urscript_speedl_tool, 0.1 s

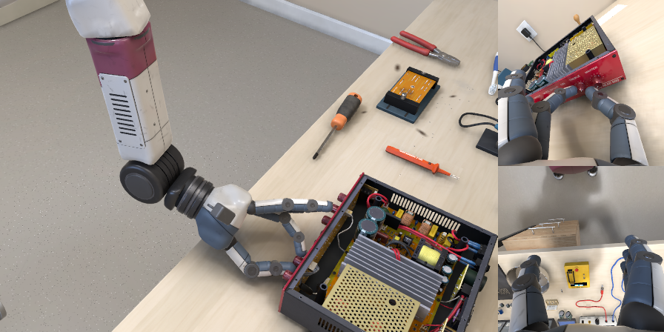R -328 480 157, 0 100 0, 57 0 82, 126, tips 0 -75 145, 23 74 147, 0 74 147, -23 74 147. L 93 588 403, 87 32 -38, -49 60 -63, 11, tips 0 16 145, 23 -87 141, 0 -13 147, -23 -86 142. Camera 630, 4 71 70, 100 -5 0

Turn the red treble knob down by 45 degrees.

speedl(in_tool([0.000, -0.001, 0.000, 0.00, 0.00, 0.00]), a=5) # right
rq_move(0) # right
set_thumb([0.000, 0.000, 0.000]) # right
set_index([0.000, 0.000, 0.000]) # right
set_middle([0.000, 0.000, 0.000]) # right
set_ring([0.000, 0.000, 0.000]) # right
speedl(in_tool([0.004, -0.002, 0.000, 0.09, -0.14, 0.17]), a=5) # left
rq_move(223) # left
set_thumb([0.000, 0.000, 0.000]) # left
set_index([0.000, 0.000, 0.000]) # left
set_middle([0.000, -0.009, 0.001]) # left
set_ring([0.000, -0.019, -0.013]) # left
